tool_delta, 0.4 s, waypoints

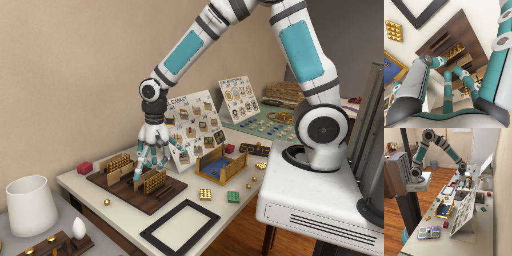R -104 399 712, 1 100 0, -80 1 60, 22, tips 0 -19 147, 112 -36 129, 12 15 147, -11 15 147, -113 -37 129. Base. Camera 518, 2 35 94, 100 -5 0

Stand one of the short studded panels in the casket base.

R504502558500501495500t500501500i500500500m500500500r500500500l500501500 B500500500
